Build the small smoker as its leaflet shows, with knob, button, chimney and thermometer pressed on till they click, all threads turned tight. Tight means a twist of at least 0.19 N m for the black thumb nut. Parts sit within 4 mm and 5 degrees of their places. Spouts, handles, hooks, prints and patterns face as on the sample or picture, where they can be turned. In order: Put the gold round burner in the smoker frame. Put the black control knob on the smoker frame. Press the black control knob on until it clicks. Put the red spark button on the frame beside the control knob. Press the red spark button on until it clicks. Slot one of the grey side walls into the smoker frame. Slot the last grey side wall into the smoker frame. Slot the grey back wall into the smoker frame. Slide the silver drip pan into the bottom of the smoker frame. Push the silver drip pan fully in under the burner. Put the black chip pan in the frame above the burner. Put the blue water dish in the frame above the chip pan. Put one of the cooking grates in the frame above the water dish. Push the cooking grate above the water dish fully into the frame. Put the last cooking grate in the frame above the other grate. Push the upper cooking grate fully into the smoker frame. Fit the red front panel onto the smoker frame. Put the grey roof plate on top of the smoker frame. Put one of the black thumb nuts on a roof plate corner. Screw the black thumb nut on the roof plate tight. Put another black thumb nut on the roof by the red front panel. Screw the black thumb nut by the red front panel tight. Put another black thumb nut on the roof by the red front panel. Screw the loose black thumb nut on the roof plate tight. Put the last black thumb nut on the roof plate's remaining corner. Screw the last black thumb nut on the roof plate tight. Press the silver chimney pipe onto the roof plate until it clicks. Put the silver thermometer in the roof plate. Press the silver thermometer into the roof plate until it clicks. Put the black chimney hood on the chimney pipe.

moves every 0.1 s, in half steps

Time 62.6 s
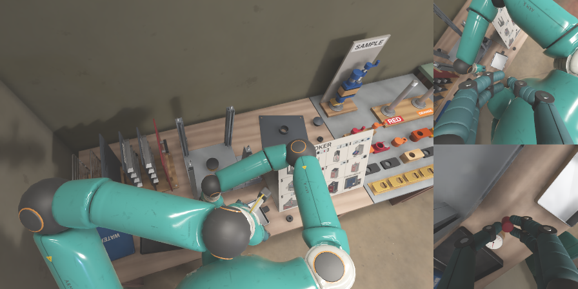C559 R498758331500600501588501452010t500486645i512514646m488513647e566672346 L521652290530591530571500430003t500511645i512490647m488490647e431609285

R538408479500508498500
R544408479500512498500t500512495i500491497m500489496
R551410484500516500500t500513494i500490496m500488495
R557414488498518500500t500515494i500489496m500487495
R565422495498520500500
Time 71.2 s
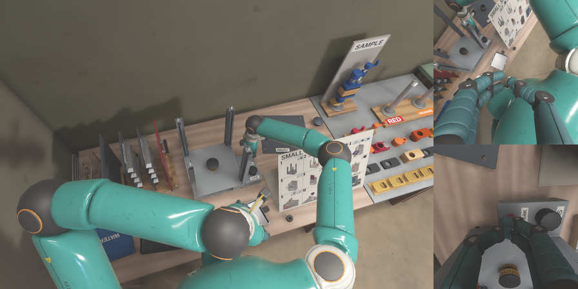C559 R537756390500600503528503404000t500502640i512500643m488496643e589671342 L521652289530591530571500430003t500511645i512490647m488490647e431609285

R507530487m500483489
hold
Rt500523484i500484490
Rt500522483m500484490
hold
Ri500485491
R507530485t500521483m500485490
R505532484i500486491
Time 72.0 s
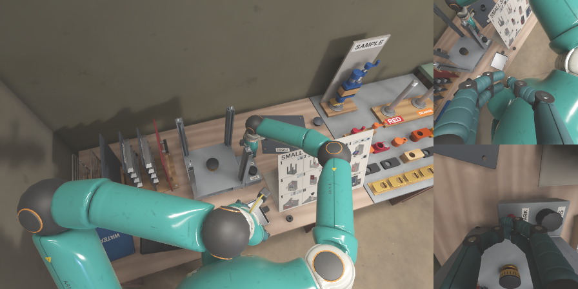C559 R537757391500600503528503404000t500502640i512499642m488496642e589671342 L521652289530591530571500430003t500511645i512490647m488490647e431609285

R505534484m500486491
Rt500520485i500487492
Rt500520484m500487492
Rt500519485i500488493
R507530483t500519485m500488493
Rt500519485
Rt500519485i500489494m500489494
R505522484t500516487i500492495m500492495 L493504508500498500500t500509500i500492500m500492500
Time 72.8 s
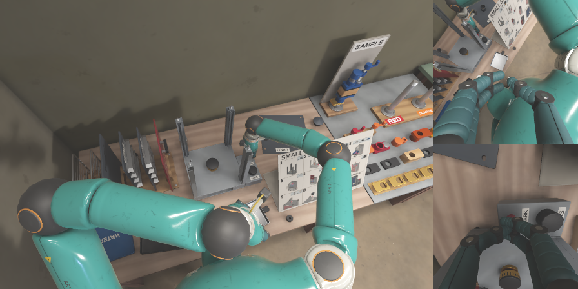C559 R537757391500600503528503404000t500501638i512499641m488495641e589671342 L521652289530591530571500430003t500511645i512490647m488490647e431609285

R505508484t500503496i500502501m500503502 L480512521498494500500t500510500i500490500m500490500
R505492484t500488503i500514506m500516507 L461520537496488502500
R505476488t500484505i500518508m500521509 L444528550494482502500t500504500
R500460496i500517507m500519507 L433534557494478502500
R500456500t500491504i500508503m500512503 L429538565492476501500
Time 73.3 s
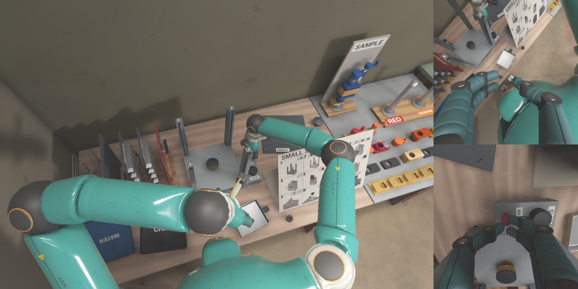C559 R538754389501600501529501404003t500489641i512511647m488508647e591669342 L512657298527592530578498437023t500521645i512480647m488481647e421615286

R498466500t500498502i500501500m500503500 L429540567492476503500
R500484500t500501501i500499499m500500499 L429542567494476504500
R502498500t500502501i500498499m500499499 L429542565494476504500e451532490
Ri500498499m500499499e496494502 L427540567494476502500e457530489
R500502500m500499500 L427540567496476502500
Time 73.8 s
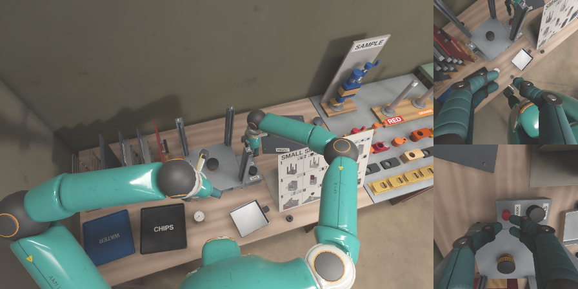C559 R538747389501600501529501404010t500486644i512514648m488513648e592666342 L491668317517594528591496458024t500521645i512480647m488480647e408624285

Rt500501501m500499500 L429540567496476502500
Ri500499500 L429540565496476504500
Rm500499499 L429540565496476504500
Rt500501500 L429540565496476502500
Ri500499499 L429542567498476502500
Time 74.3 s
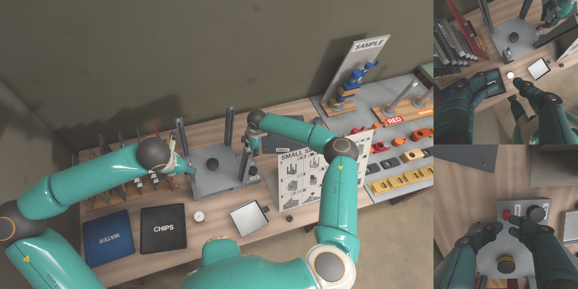C559 R538747389501600501529501404008t500487645i512512647m488512647e592665342 L471678335510596527598496479024t500521645i512480647m488480647e400633284

Rt500501500i500498499m500499500 L429540567498476504500e488518499
L429540565498476504500
L429538565498476504500
L429540565500476502500
L429540567500476502500
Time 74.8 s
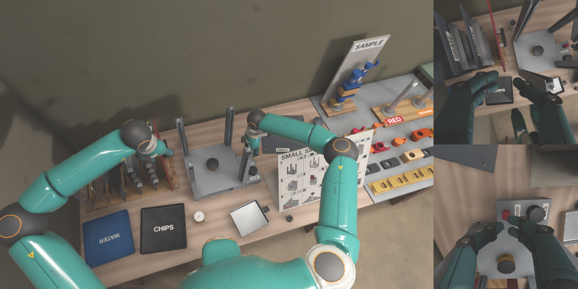C559 R538747389501600501529501404006t500488645i512511646m488511647e592665342 L452689353501596526600498502024t500521645i512480647m488480647e398639285

L429540567500476504500
L431540563500476504500
L433538561500476504500
L442532552500480502500
L459522539502486502500
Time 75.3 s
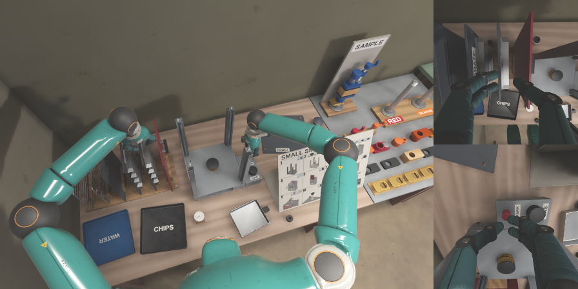C559 R538747389501600501529501404006t500488645i512511646m488511647e592665342 L434698369494597524597501523024t500521645i512480647m488480647e400646290

L476514522502492502500
L489506509
L496504504500498500500
hold
hold
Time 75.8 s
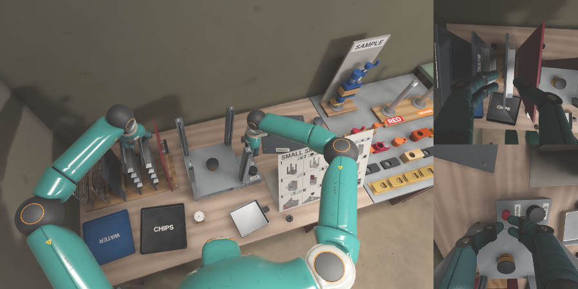C559 R538747389501600501529501404006t500488645i512511646m488511647e592665342 L430700372492597525596501527024t500521645i512480647m488480647e401647291

hold
hold
hold
L500516504t500498499i500502499m500502499
L498534506t500489496i500509497m500509497
L497544508t500497499i500503499m500503499
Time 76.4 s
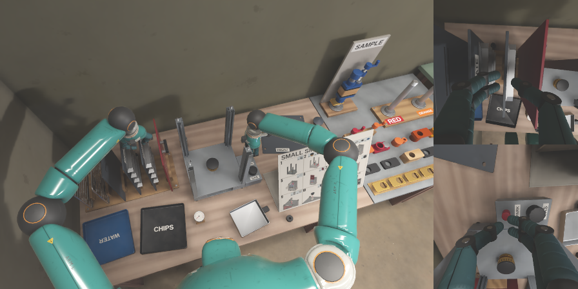C559 R538748389501600501529500404006t500488645i512511646m488511647e591665342 L430705373492597525596501527013t500515643i512485645m488485645e401649292

L498540506t500489496i500509497m500509497
L498536506t500503502i500498501m500498501
L500532504t500496499i500503499m500503499
L500518502t500506503i500496502m500496502
L500506500t500504502
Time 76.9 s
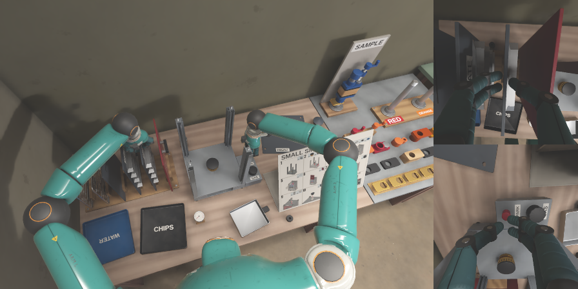C559 R538748389501600501529500404006t500488645i512511646m488511647e591665342 L429712374492597525596501527012t500515644i512486645m488486645e401653293

hold
Lt500498501i500502501m500502501
Lt500496500i500504500m500504500
Lt500495500i500505500m500505500
Lt500495500i500505500m500505500
Lt500495500i500504500m500504500
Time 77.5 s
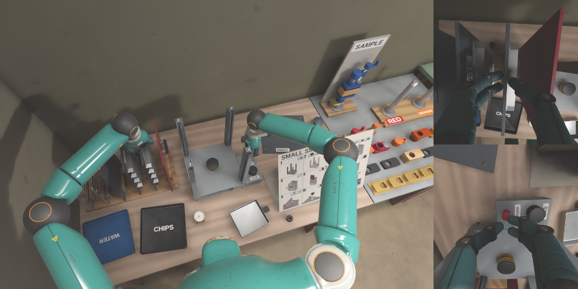C559 R538748389501600501528500404006t500488645i512511646m488511647e592665342 L429712374492597525596501527006t500512645i512489647m488489647e401653293

Lt500495500i500505500m500505500
Lt500494497i500504498m500504498
Lt500482490i500514493m500514493
Lt500471481i500523487m500523487
Lt500469479i500525486m500525486
Li500525486m500525486
hold
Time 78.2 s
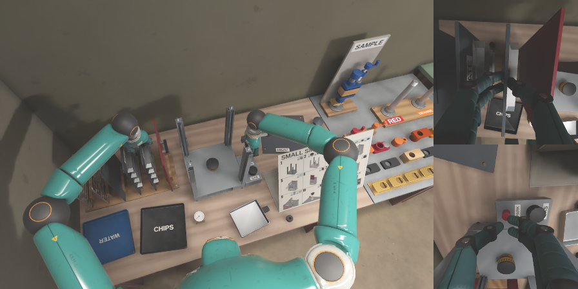C559 R538748389501600501529500404006t500488645i512511646m488511647e592665342 L429713374492597525596501527000t500508644i512492646m488492646e401653293

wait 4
L500496500
hold
hold
R502478494502502506500 L502478500
R507454489503504512500 L502458500
R511428483505506518500 L502440498
R514414479504508524500 L502432496
